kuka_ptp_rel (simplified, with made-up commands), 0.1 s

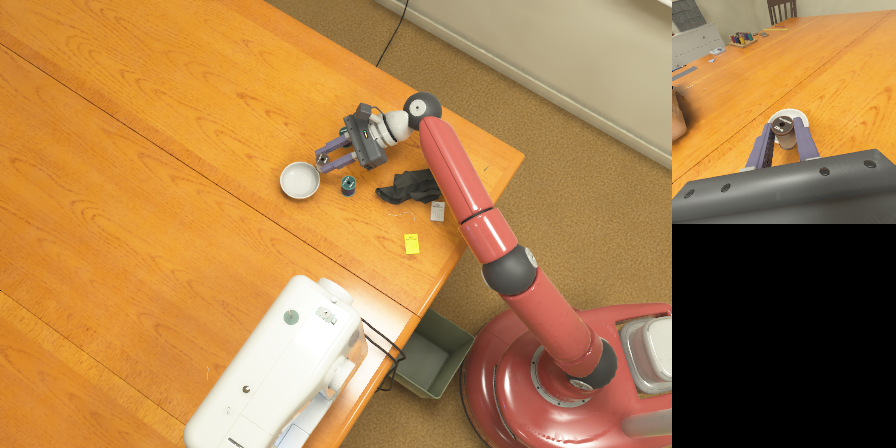R joints 36 42 -51 55 96 86 97, 560 -485 91, 90 11 -42, 12 -99 0, 27. Torso joints 181. Camera 666 105 1453, -7 -31 -95, -98 19 1

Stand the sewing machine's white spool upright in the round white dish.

PTP_REL {A1 -0.94, A2 1.48, A3 -1.16, A4 -1.04, A5 1.47, A6 -0.63, A7 0.55}
GRIP(12.2)
SET_torso({t1 -0.9})
